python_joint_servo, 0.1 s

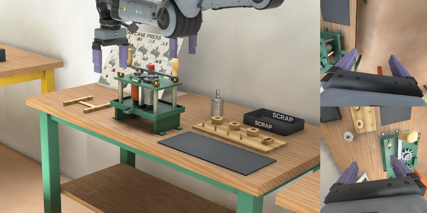R joints 31 2 1 58 -2 -89 1, 598 -270 276, -1 -2 -100, 0 100 -2, 94. L joints 20 -4 -12 76 1 -96 11, 537 139 293, 0 0 -100, 0 100 0, 94. Torso joints 756. Camera -727 1214 673, 67 -69 -29, -71 -70 2
right.servo_j([0.534, 0.032, 0.018, 1.010, -0.041, -1.551, 0.009])
right.gripper.move(0.094)
left.servo_j([0.341, -0.071, -0.207, 1.332, 0.023, -1.680, 0.196])
left.gripper.move(0.094)
torso.move(0.756)

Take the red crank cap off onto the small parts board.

right.servo_j([0.625, 0.049, 0.031, 0.877, -0.179, -1.503, 0.125])
left.servo_j([0.341, -0.071, -0.205, 1.334, 0.023, -1.683, 0.195])
